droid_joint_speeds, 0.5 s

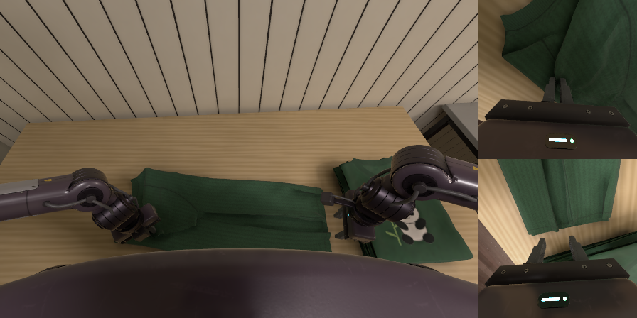R joints 82 84 -107 140 -74 -20 -115, 259 -280 113, 0 0 -100, 98 -20 0, 47. L joints 78 75 -122 128 -55 -27 -10, 263 279 31, 0 0 -100, 58 -82 0, 9. Torso joints 788. Base. Head 0 58. Camera 123 0 684, 53 0 -85, 0 -100 0

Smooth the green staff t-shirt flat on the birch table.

[0.00, 0.00, 0.00, 0.00, 0.00, 0.00, 0.00, 0.57, 0.00, 0.01, 0.00, 0.00, -0.02, -0.01, 0.01, 0.80, 0.000, 0.000, 0.000, 0.000, 0.00, 0.00]
